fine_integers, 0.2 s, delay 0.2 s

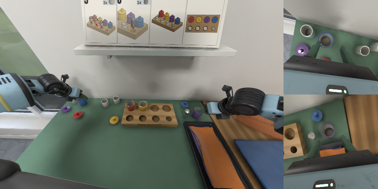R 550 -290 100, 46 5 -89, 11 -99 0, 66. L 573 470 79, 46 5 -88, 11 -99 0, 65. Base. Head 8 42. Camera 192 12 509, 74 10 -67, 14 -99 0
54950,-29022,10001,-30240,-1635,-7459,6638,57299,47011,7902,-30200,-1730,-7489,6484,0,0,0,1403,7328

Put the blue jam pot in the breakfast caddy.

54962,-29027,10001,-30242,-1633,-7458,6638,57614,49074,7602,-30190,-1746,-7482,6484,-5,-10,-1,1410,7338
